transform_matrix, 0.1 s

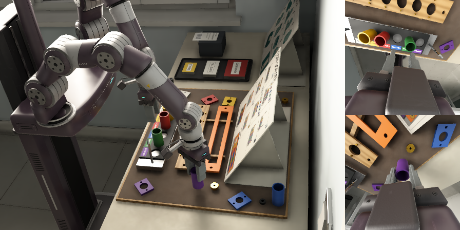R 520 -241 87, 1 -1 -100, 81 -58 1, 35. L 333 -40 150, 0 0 -100, 0 -100 0, 39. Base. Camera 804 -1191 1071, -26 75 -60, 96 24 -12
right matrix: 0.581 0.814 0.006 0.520 0.814 -0.581 -0.006 -0.241 -0.001 0.008 -1.000 0.087; gripper: 0.035
left matrix: 1.000 0.001 0.000 0.333 0.001 -1.000 -0.001 -0.040 0.000 0.001 -1.000 0.150; gripper: 0.039
base: 0.000 0.000 0.000

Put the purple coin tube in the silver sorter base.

right matrix: 0.560 0.829 -0.001 0.479 0.829 -0.560 0.001 -0.210 0.000 -0.001 -1.000 0.092; gripper: 0.030
left matrix: 1.000 -0.016 -0.007 0.316 -0.016 -1.000 0.005 0.006 -0.007 -0.005 -1.000 0.152; gripper: 0.036
